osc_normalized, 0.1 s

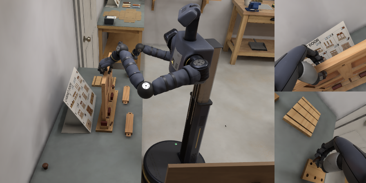R 297 -549 114, -16 -12 -98, 91 -40 -10, 0, tips 15 41 124, 24 57 125, 6 52 124, -10 42 56, -22 42 51. L 557 -87 360, -4 -17 -99, -97 26 0, 18, tips 15 -30 124, 24 -62 126, 6 -63 126, -10 -43 56, -22 -41 51. Base. Camera 759 1440 1268, -22 -80 -56, -97 23 5

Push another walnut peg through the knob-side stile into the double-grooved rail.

[0.046, 0.123, 0.055, -0.085, 0.030, 0.005, 1.00, 0.000, 0.000, 0.000, 0.000, 0.000, 0.000, 0.000, 0.000, 0.000, 0.000, 0.000, 0.000, 0.000, 0.000, 0.000, 0.000, 0.000, 0.000, 0.000, 0.000, 0.000, 0.95, 0.000, 0.000, 0.000, 0.000, 0.000, 0.000, 0.000, 0.000, 0.000, 0.000, 0.000, 0.000, 0.000, 0.000, 0.000, 0.000, 0.000, 0.000]
